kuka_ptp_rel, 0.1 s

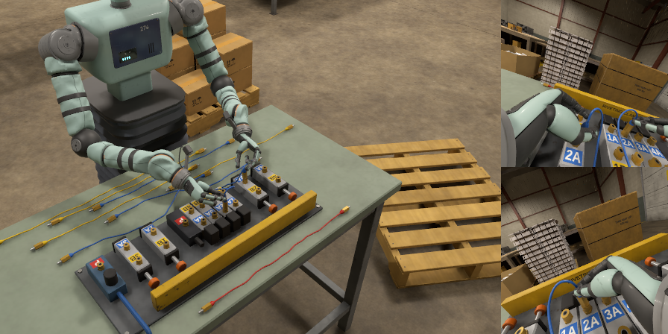R joints 31 14 -20 77 18 -33 98, 632 -91 105, 50 77 -41, 84 -54 1, 0, tips 14 35 106, 15 47 106, 5 37 58. L joints 25 13 -23 91 23 -41 95, 572 41 114, 38 -82 -43, -91 -42 0, 10, tips 12 -23 104, 13 -55 105, 6 -37 63. Torso joints 352. Base. Camera 1430 -713 1036, -57 52 -63, 66 75 2

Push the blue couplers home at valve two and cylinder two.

R: GRIP(0.5)
L: PTP_REL {A1 0.28, A2 0.03, A3 0.02, A4 -0.25, A5 0.14, A6 0.00, A7 -0.01}
L: GRIP(6.3)
L: SET_thumb({thumb_x -0.2, thumb_y -3.9, thumb_z 0.0})
L: SET_index({index_x 0.1, index_y 3.6, index_z 0.1})
